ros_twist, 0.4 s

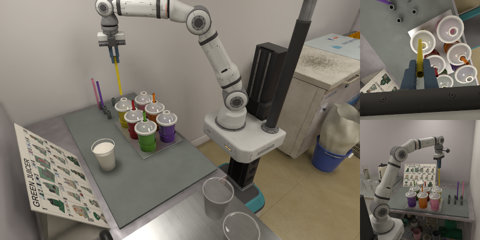R 527 -328 373, 0 -1 -100, -95 31 0, 11. Base. Camera 803 656 757, -43 -68 -59, -84 54 1

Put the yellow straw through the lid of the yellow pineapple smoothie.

twist: {linear: {x: -0.001, y: 0.046, z: 0.008}, angular: {x: 0.00, y: 0.00, z: 0.00}}
gripper: {position: 0.009}
cmd_vel: {linear: {x: 0.000, y: 0.000}, angular: {z: 0.000}}
